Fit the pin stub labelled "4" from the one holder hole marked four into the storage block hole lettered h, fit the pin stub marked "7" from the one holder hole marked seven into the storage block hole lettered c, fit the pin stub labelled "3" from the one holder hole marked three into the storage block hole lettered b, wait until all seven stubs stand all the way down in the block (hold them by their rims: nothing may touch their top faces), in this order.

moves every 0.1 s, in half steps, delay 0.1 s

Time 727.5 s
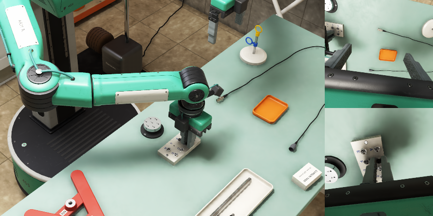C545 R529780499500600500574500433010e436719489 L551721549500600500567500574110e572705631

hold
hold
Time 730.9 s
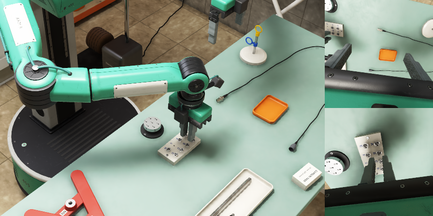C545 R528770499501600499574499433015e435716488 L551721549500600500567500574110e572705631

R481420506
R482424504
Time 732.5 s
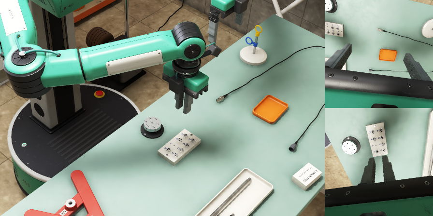C545 R524747500501600499574499433015e432704485 L551721549500600500567500574110e572705631

hold
hold
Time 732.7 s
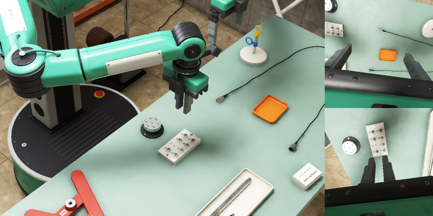C545 R524747500501600499574499433015e432704485 L551721549500600500567500574110e572705631

hold
hold
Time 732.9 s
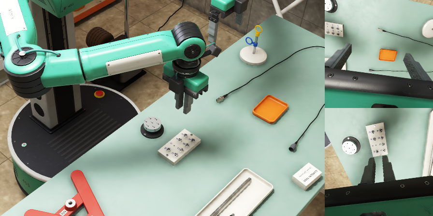C545 R524747500501600499574499433015e432704485 L551721549500600500567500574110e572705631

hold
hold
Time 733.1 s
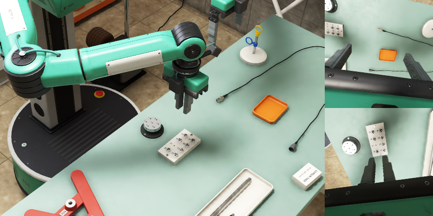C545 R524747500501600499574499433015e432704485 L551721549500600500567500574110e572705631

done
